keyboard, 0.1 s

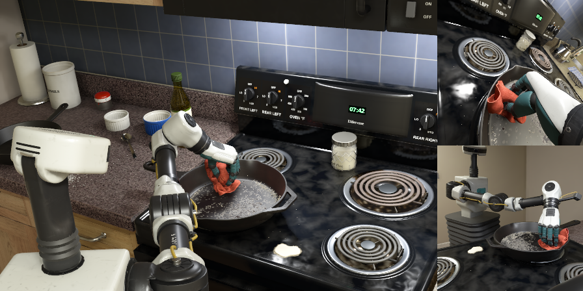R -58 845 1439, 1 100 8, 98 -3 20, 3, tips 15 33 125, 22 51 126, 4 52 126, -13 48 122, -27 49 110. Camera 1801, -4 46 89, 100 9 0

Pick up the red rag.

> r9 x3
